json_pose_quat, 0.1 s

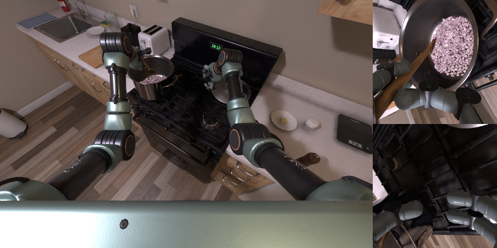R 741 -104 1124, 46 27 -84, -76 -36 -54, 26, tips 0 -22 130, 12 21 131, -12 21 131. L 732 213 1230, 66 -3 -75, -73 -25 -63, 0, tips 0 -25 105, 12 -37 146, -12 -36 146. Base. Head 0 57. Camera 126 0 1649, 54 0 -84, 0 -100 0
{"right": {"position": [0.741, -0.104, 1.124], "rotation": [0.248, -0.816, 0.506, -0.129], "gripper": 0.026, "thumb": [0.000, -0.022, 0.130], "index": [0.012, 0.021, 0.131], "middle": [-0.012, 0.021, 0.131]}, "left": {"position": [0.732, 0.213, 1.230], "rotation": [0.204, -0.736, 0.578, -0.287], "gripper": 0.000, "thumb": [0.000, -0.025, 0.105], "index": [0.012, -0.037, 0.146], "middle": [-0.012, -0.036, 0.146]}, "base": [0.000, 0.000, 0.000], "head": [0.000, 0.998]}

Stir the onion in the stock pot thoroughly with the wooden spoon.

{"right": {"position": [0.741, -0.103, 1.124], "thumb": [0.000, -0.023, 0.130]}, "left": {"position": [0.754, 0.213, 1.201], "rotation": [0.189, -0.743, 0.586, -0.262], "thumb": [0.000, -0.028, 0.104], "index": [0.012, -0.030, 0.145], "middle": [-0.012, -0.029, 0.145]}}
